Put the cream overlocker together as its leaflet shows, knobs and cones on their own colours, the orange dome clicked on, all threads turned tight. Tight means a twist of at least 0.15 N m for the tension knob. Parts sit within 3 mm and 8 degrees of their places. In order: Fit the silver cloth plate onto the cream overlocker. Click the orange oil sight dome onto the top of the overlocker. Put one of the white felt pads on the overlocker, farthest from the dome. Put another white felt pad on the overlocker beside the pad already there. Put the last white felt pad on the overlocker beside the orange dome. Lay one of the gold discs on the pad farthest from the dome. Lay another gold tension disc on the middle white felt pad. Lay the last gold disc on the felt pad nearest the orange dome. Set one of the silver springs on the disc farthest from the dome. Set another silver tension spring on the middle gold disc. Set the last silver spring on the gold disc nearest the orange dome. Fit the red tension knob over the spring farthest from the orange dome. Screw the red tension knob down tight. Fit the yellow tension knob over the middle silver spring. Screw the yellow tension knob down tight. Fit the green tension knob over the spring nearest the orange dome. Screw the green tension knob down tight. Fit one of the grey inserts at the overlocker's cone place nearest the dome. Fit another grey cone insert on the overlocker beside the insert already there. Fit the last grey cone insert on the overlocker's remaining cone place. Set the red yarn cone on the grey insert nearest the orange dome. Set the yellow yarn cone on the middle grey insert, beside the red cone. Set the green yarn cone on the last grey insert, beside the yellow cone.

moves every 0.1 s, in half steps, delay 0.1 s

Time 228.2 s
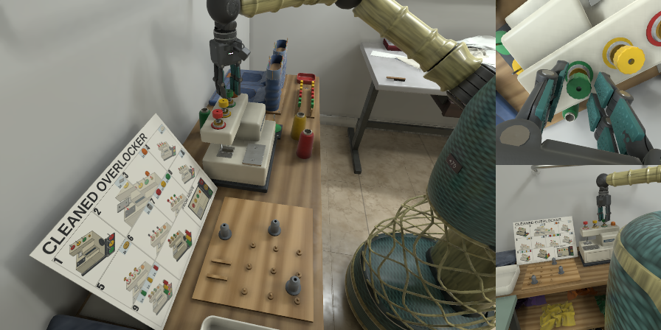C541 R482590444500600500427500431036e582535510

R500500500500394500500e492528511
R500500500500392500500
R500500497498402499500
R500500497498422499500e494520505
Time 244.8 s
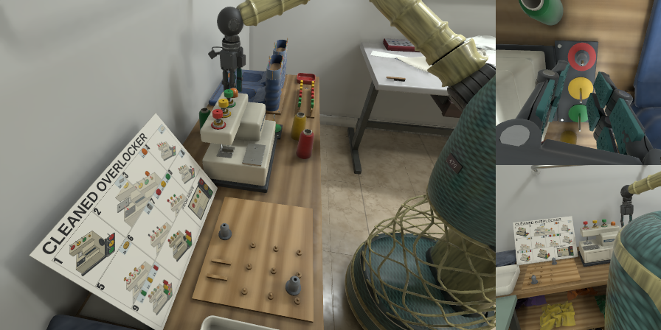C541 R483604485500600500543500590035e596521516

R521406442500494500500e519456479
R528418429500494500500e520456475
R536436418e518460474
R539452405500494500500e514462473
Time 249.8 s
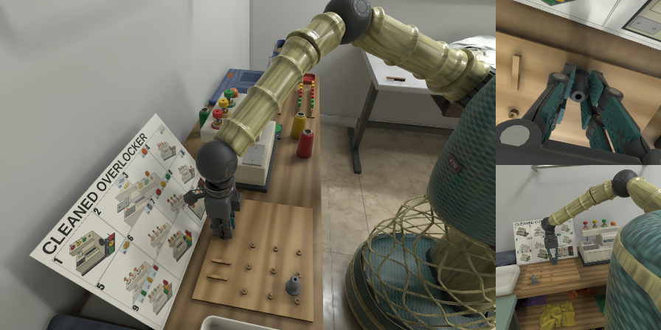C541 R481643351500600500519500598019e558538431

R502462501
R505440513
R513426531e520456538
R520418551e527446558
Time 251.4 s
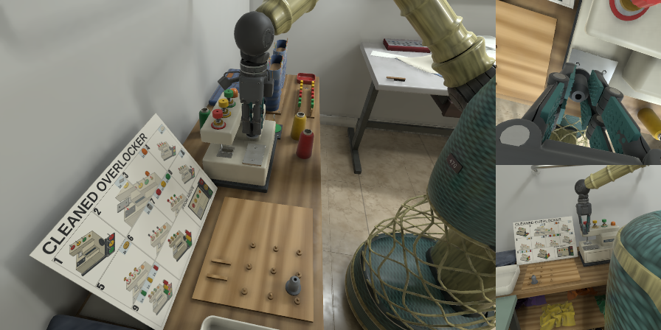C541 R502594407500600500519500598019e590503485

R516468606e548496575
R512474608e544502573
R508480611e542508569
R502486612e540512565
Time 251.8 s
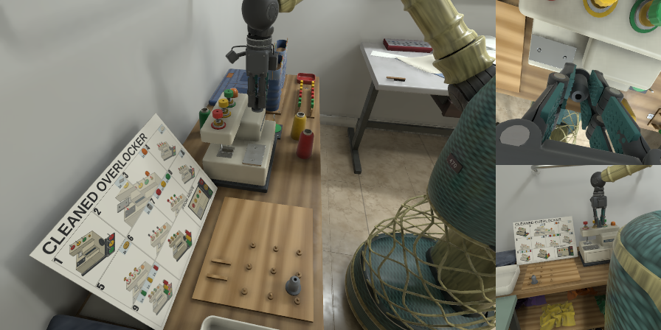C541 R504587430500600500519500598019e600504502

R500492612e537518562
R497498613e532520559
R495506611e529524557
R496520607e524528553
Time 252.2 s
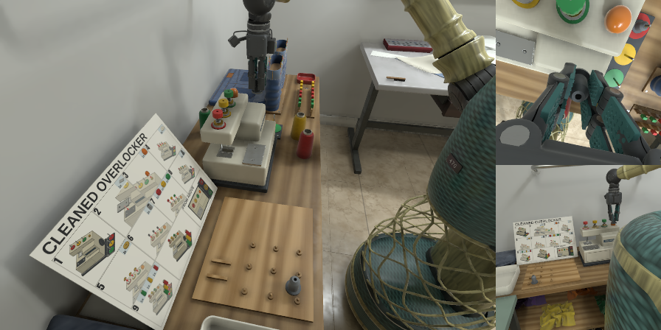C541 R504586454500600500519500598019e607508515

R495536601e520532548
R495554591e512536545
R495570580e506538541
R498588562e499538533
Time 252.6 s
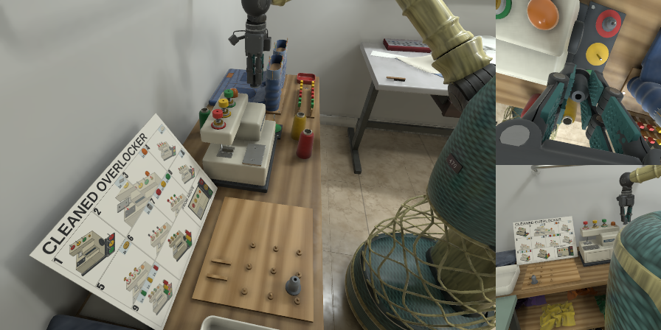C541 R503595476500600500519500598019e610516525

R498598545e492540526
R500600527e486536517
R500592514e484532513
R501570506e485524507
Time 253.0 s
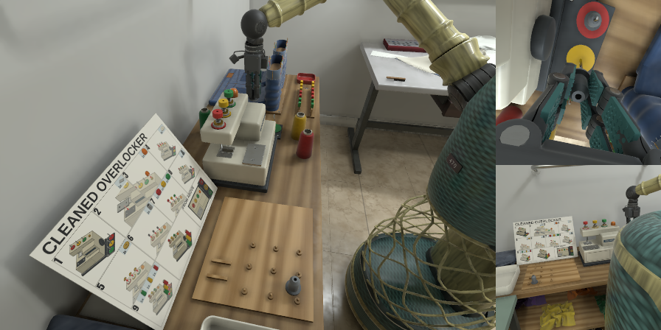C541 R502616485501600500519500598019e607524529

R502546501e490516503
R501522498
hold
hold
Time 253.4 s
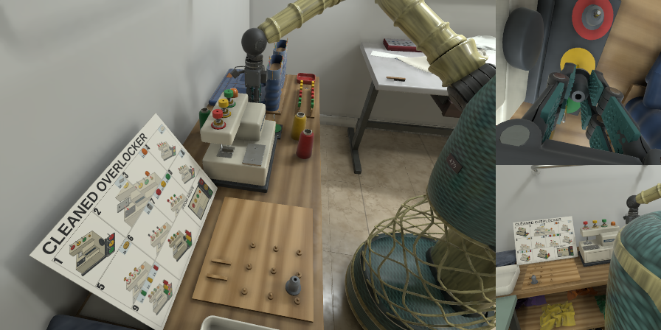C541 R502625485500600500519500598019e606526530

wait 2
R501502498
R501504498
R501508498
R500512497
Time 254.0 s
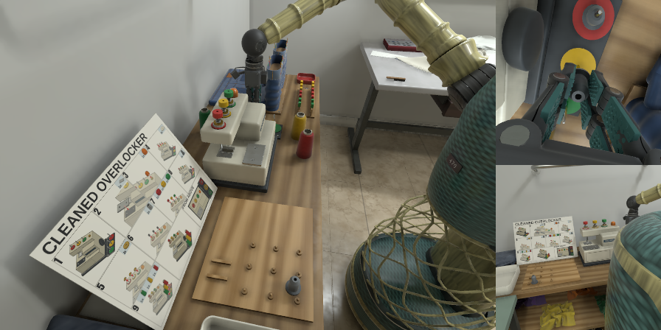C541 R502626485500600500519500598019e606526530

R498520499
R500528500
R500538500
R501544498e488520504
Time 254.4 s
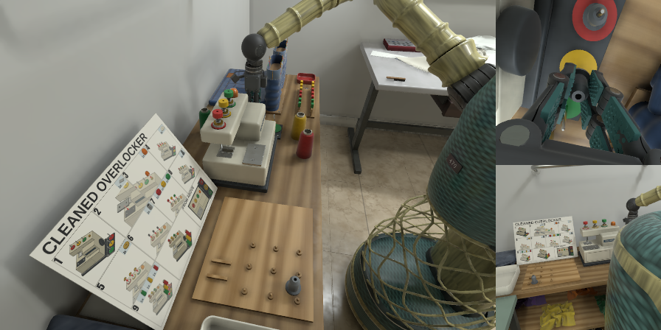C541 R502631485500600500519500598019e604528529

R501546498
R500542500
R500530500
R501520498
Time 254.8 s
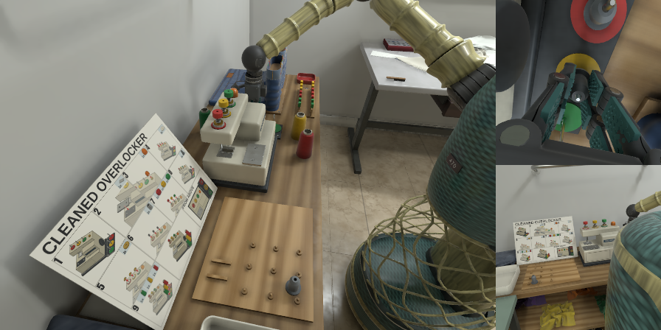C541 R502640485500600500519500598019e601532529

R501508498
hold
hold
hold
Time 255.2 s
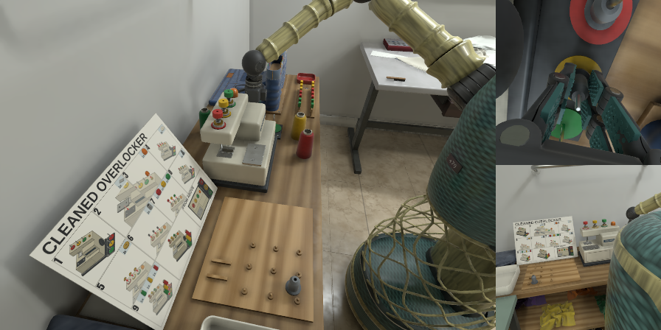C541 R502642485500600500519500598019e601532529

R500500500500500500516
hold
hold
R501498498
R501496498
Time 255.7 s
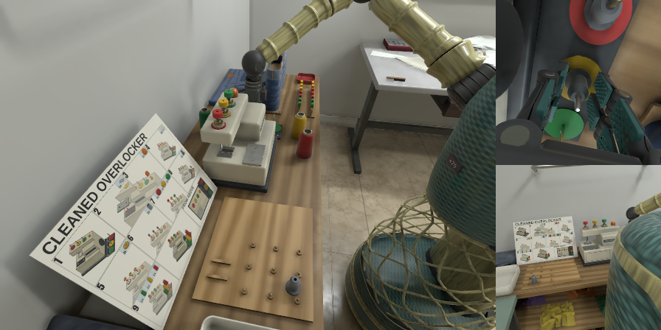C541 R502642485500600500519500598035e601532529

R501480498
R500460500e514490505
R500442500e518484505
R503436500e520478502
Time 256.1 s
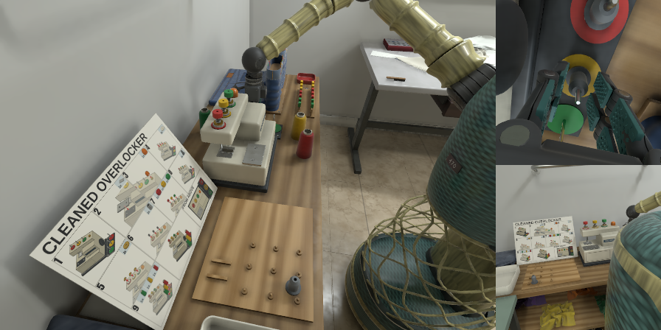C541 R502637485500600500519500598035e603530530

R514444498e525478506
R531454495
R561460494
R585462494500502500500e570478532
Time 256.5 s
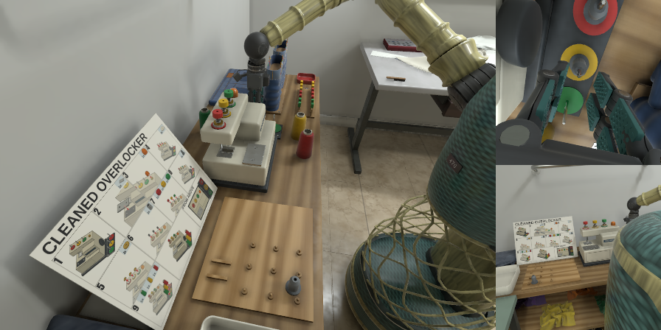C541 R507625485500600500519500598035e611525533

R595464491e577482537
R592468484500504500500e571484531
R578474459500504497500e548480512
R563476432500504497500e521474491
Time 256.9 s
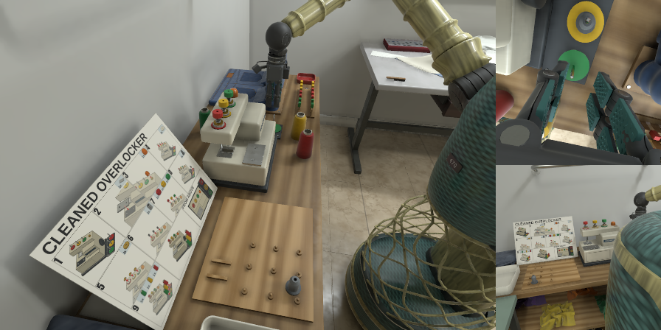C541 R526618482499600500521500598035e626521539

R544482409501504498500e493464471
R529486396501506498500e473460454
R516490389500506497500e459460444
R510494388498504499500e453464438
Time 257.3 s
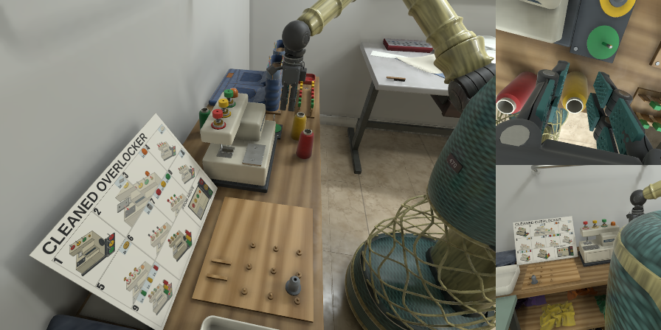C541 R535615463500600501525499597035e622512530

R506496387498504499500e449464433
R502496386498506499500e447468429
R494496386498506499500e445470425
R492498387497504500500e446474420
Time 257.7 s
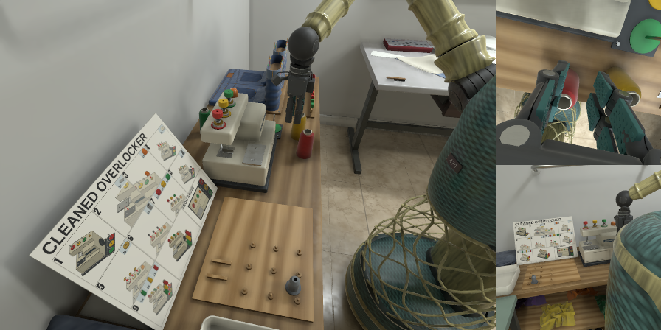C541 R536614439500600501528499596035e611505514

R492498387499504502500e447478419
R492500387500506500500e446482416
R489500387498506499500e449484413
R486500388497504500500e452488412
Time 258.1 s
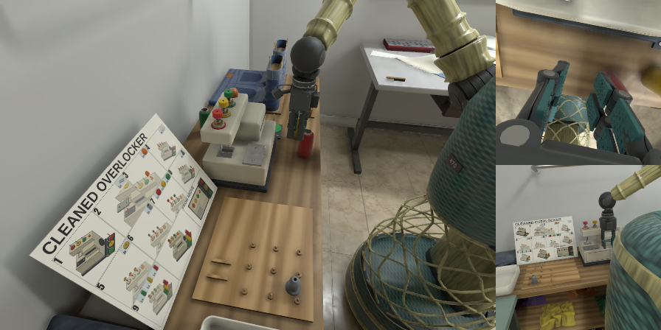C541 R535613415500600501532499595035e600500495

R486500388499504502500e454492412
R486500388499506502500e457496411
R486502388e459498408
R485500389498504499500e462500408
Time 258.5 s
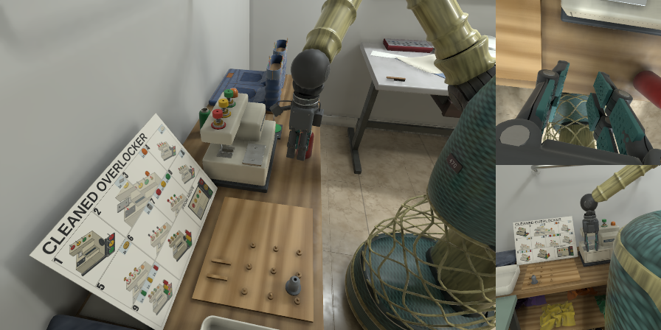C541 R532613391500600501536499593035e591499475

R487502390498506499500e464504409
R486504388499506502500e467508408
R485504389499504502500e469512408
R487504390499504502500e473516410
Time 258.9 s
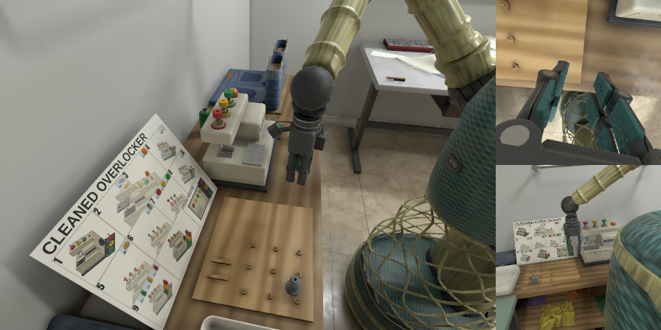C541 R529614367500600501539499592035e584500455

R487508390499506502500e474518408
R487508390497506500500e478520406
R485512389497504500500e478526406
R487514390499504502500e479532407
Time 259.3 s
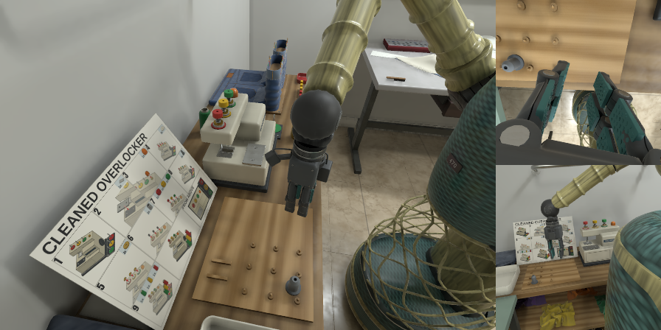C541 R526615344501600500542499591035e579505435

R485520392499504502500e481536406
R486528398499504502500e483540410
R489538414
R492546438
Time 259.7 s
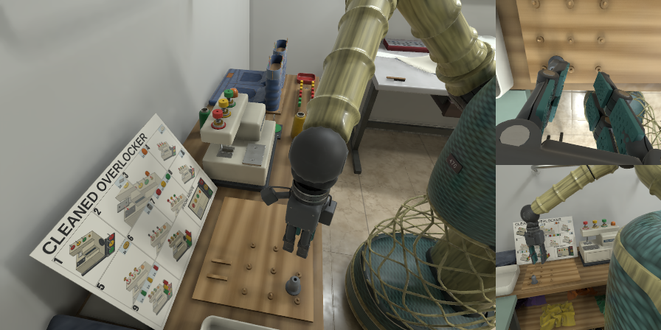C541 R524620321500600501545499589035e575513415

R496544468
R497538490
R499522502
hold
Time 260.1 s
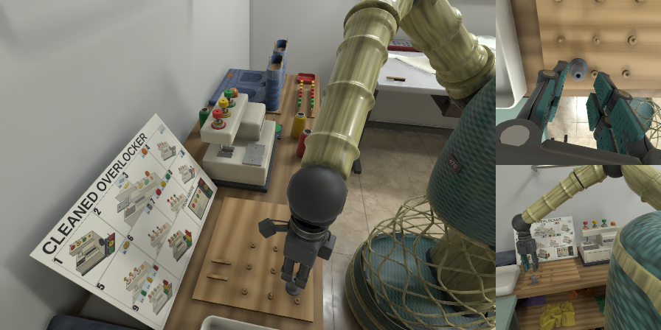C541 R523629315500600500545500589035e573518410

R500500500500500500500
hold
R500504500
R501520498e490512500
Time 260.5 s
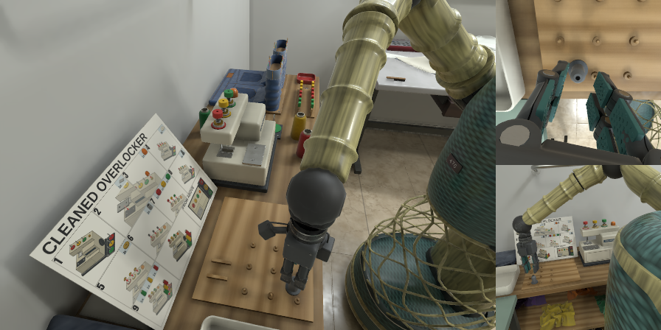C541 R523630315500600500545500589035e573518410

R501536498
R501548498
R502546501
R502536501
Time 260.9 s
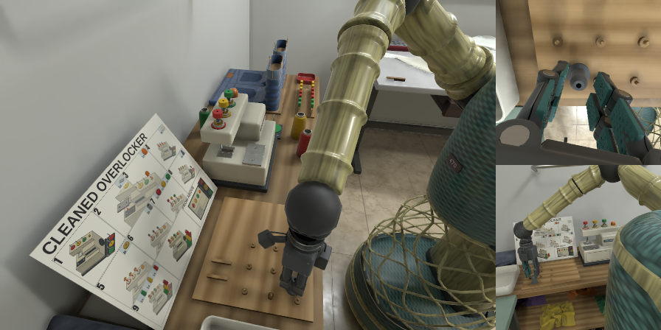C541 R523639315500600500545500589035e571522408

R499522502
R500510500
hold
hold
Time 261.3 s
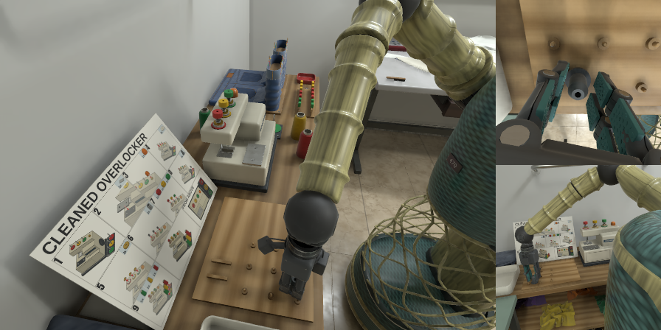C541 R523642315500600500545500589035e570523407

hold
R500500500500500500482
hold
hold
hold
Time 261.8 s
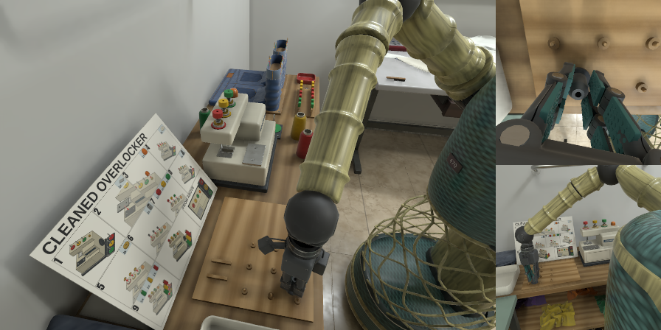C541 R523642315500600500545500589020e570523407

R500490500
R500474500e503492510
R501464508e505484521
R505464528
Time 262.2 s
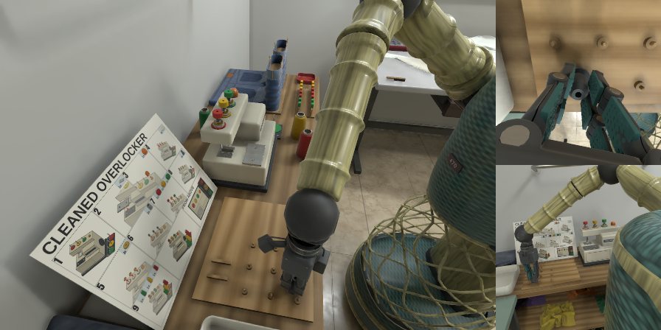C541 R523639315500600500545500589019e571521409

R511468554
R515470579
R518468596e516454585
R521468603e517458595
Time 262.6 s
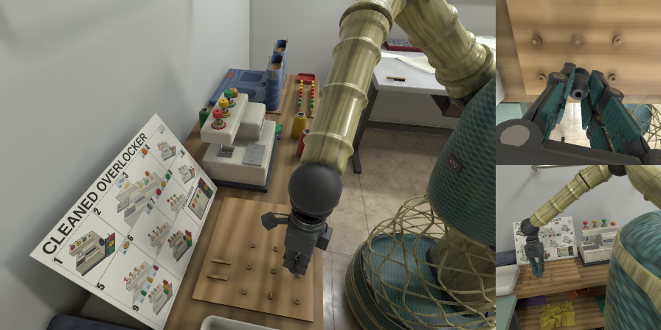C541 R526632328500600500545500589019e574512423

R521470605e522458594
R520472607e529460591
R520474607e529464591
R520474607e531468592
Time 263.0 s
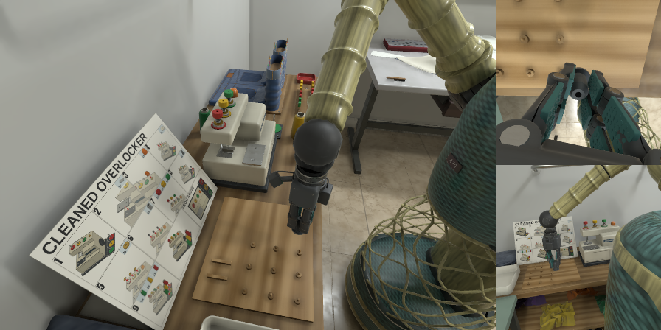C541 R530626351499600500545501589019e580503443

R519474606e533472592
R516476606e536478591
R512478608e538482592
R509482609e538488592
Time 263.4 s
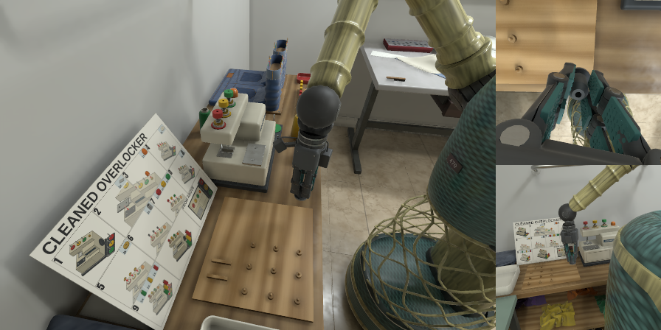C541 R533620374499600500545501589019e587498463

R505484611e539492591
R504484610e539496591
R501486610e540500589
R498488611e541506588
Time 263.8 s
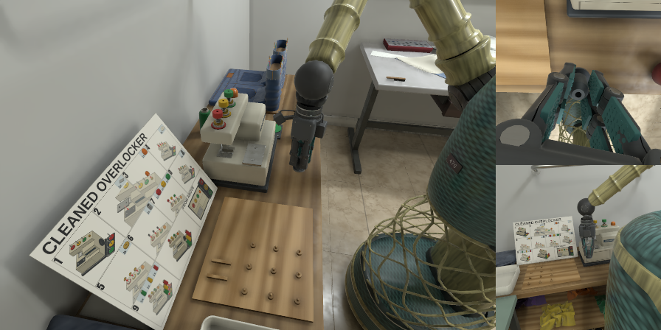C541 R534617397500600499545501589019e596497483

R495490611e541510585
R491492611e541512580
R489496610e539516576
R486496610e540520575
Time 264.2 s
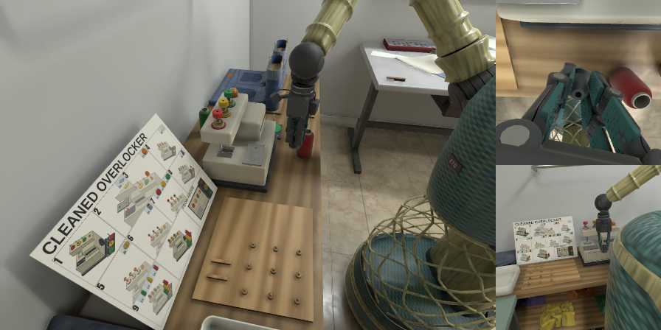C541 R533615421500600500545500589019e605500501

R484496611e538522571
R484500611e536524567
R482502609e536526564
R481502611e535528559
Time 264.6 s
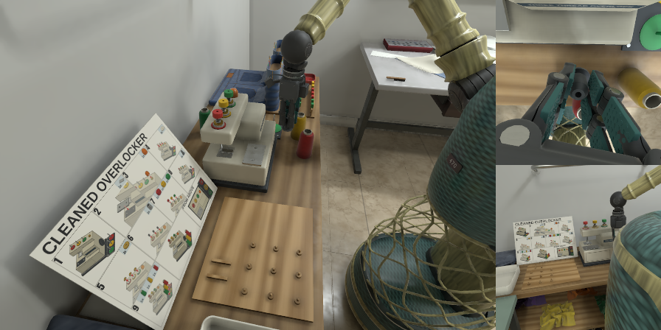C541 R530615445500600500545500589019e613506517

R479504610e533530555
R480510608e529532552
R481516604e526532547
R483524593e518532540
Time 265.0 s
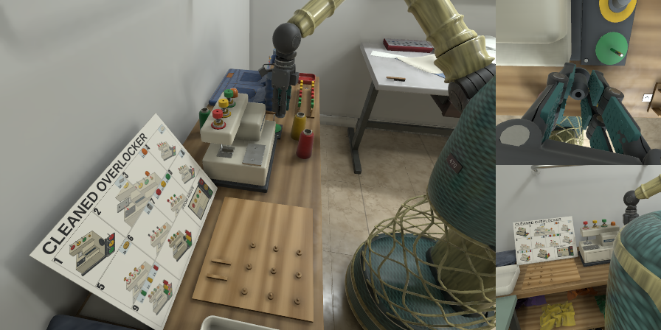C541 R526616468500600499545500589019e620513529

R487530571
R494534537
R496524512
R499510502
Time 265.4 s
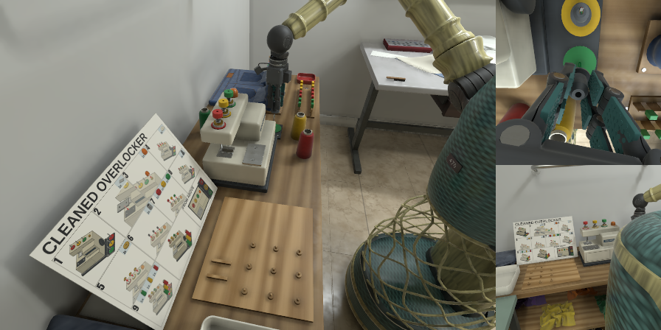C541 R523623481500600500545500589019e620517533

hold
hold
hold
R498502499
R498506499
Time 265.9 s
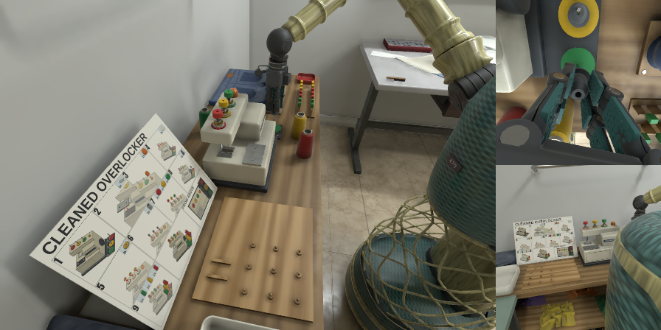C541 R523624481500600500545500589019e620517533

R498510499
R501514498
R501520498
R500528500e489514505
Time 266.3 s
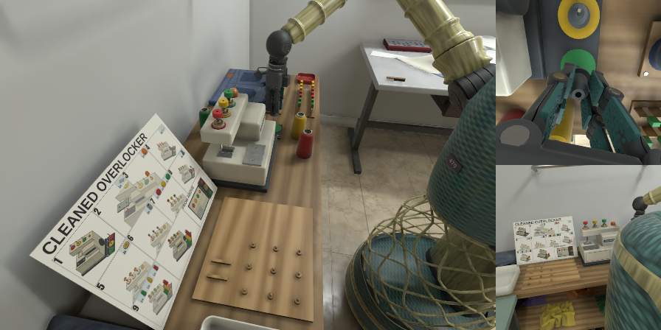C541 R523626481500600500545500589019e618518532

R500538500
R500546500
R501546498
R501542498
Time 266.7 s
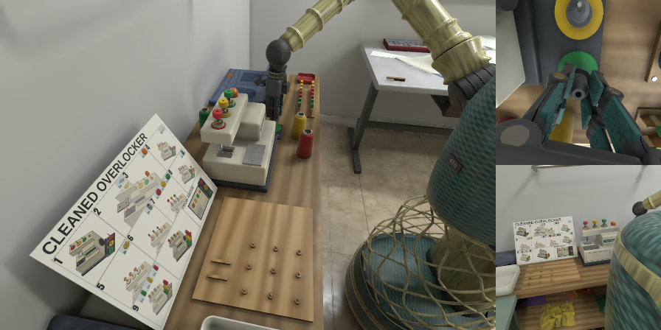C541 R523635481500600500545499589019e615521532

R500530500e489516505
R500522500
hold
hold
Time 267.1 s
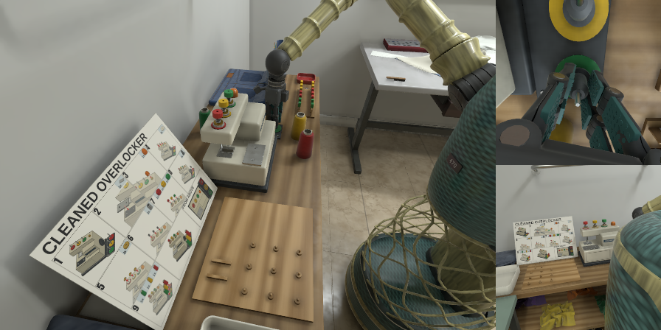C541 R523641481500600500545500589019e613523533

hold
R501500498500500500531
hold
hold
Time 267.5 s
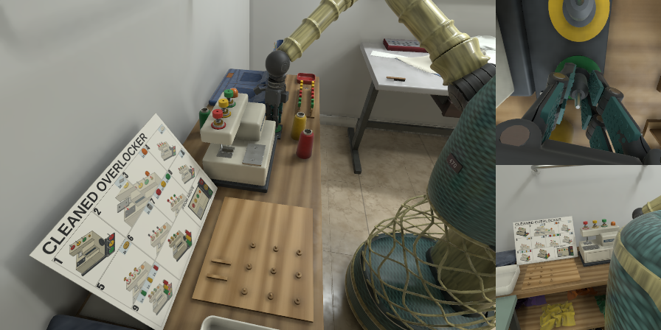C541 R523641481500600500545500589024e613523533

hold
hold
hold
R500488500
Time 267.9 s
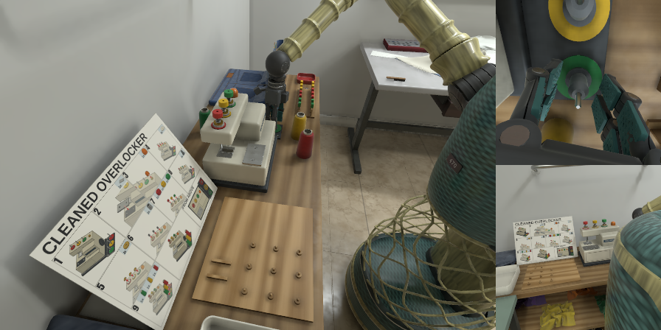C541 R523641481500600500545500589050e613523533

R498472499
R498452499
R501438498e525482503
R505438493e525482503
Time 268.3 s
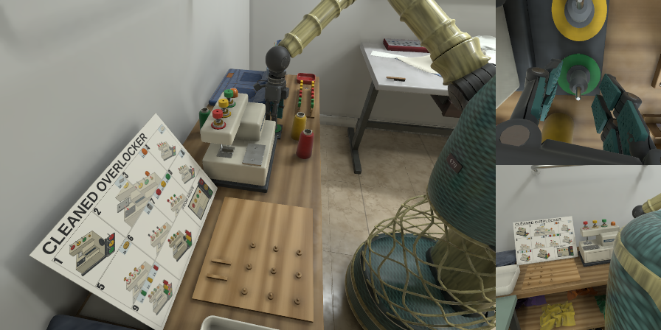C541 R523634481500600500545500589050e616520533

R509448484e521480498
R520454465e517474490
R534454441e516468484
R546452425e518462478
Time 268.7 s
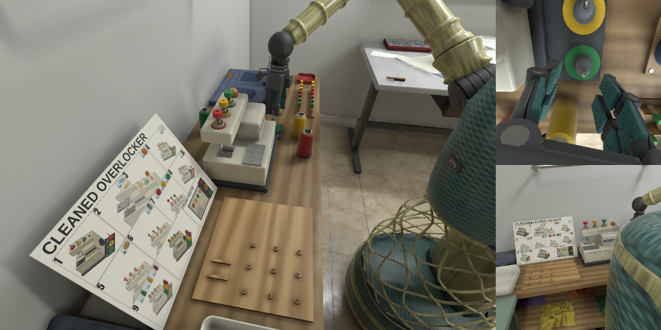C541 R526623476500600500545500589050e621514531

R550454418e516460474
R551456416e515460472
R551456414e512460469
R551460414e509462467
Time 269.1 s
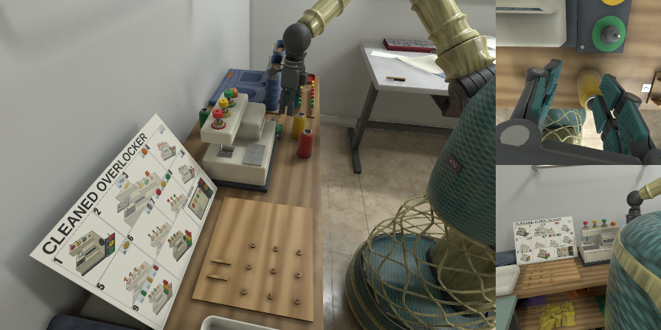C541 R537613459500600501545500589050e624506525

R551468414e505462465
R546486425e499470467
R535508444e490484476
R520526468
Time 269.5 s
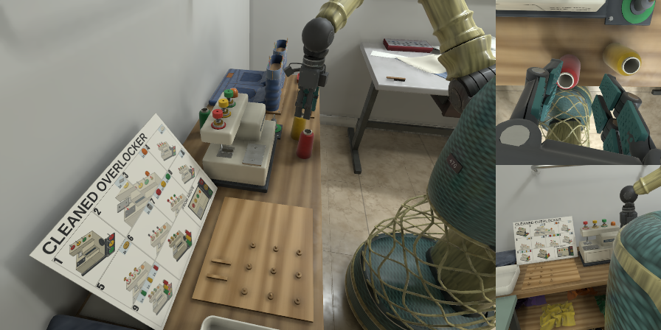C541 R547608442500600501545499589050e624499517

R508534486
R502528497
R501514498
hold
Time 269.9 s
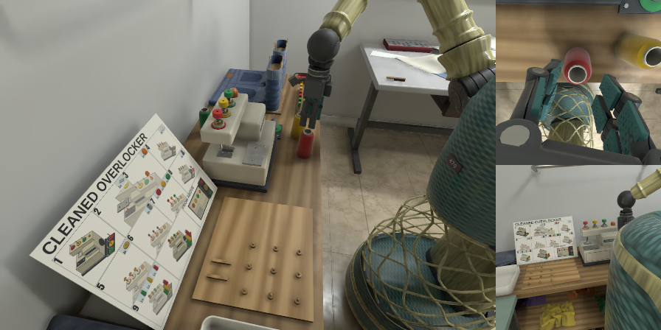C541 R549614439500600500545499589050e621499516

R500500500
hold
hold
R498522499500500500518
R497546498e473514496
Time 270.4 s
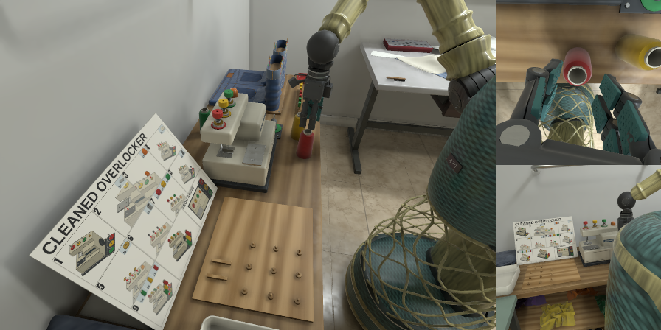C541 R549616439500600500545500589051e620499515

R495564497e463518494
R497568500e462518491
R500556500e470514491
R501538498
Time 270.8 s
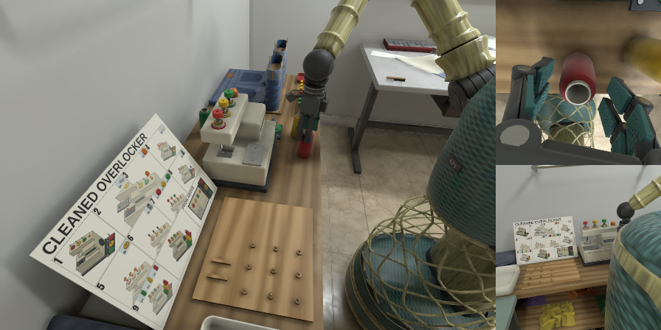C541 R548630439500600500545500589068e612503514

R501518498
hold
hold
hold
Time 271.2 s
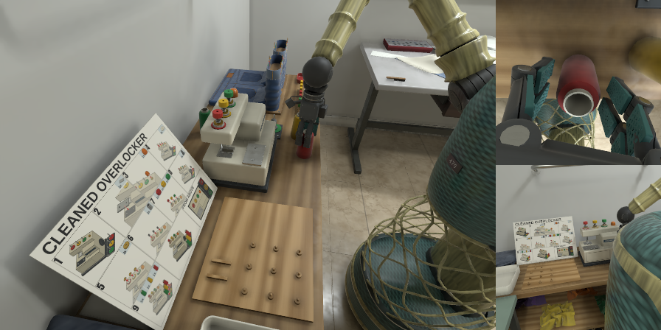C541 R548632439500600500545500589068e611504513

R500500500500500500475
hold
hold
hold
hold
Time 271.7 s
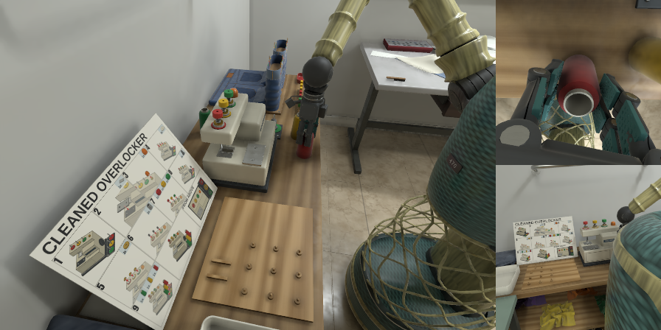C541 R548632439500600500545500589048e611504513

hold
R500496500500500500495
R500482500
R500464500
R500440500e532488513
R498420503e541486519
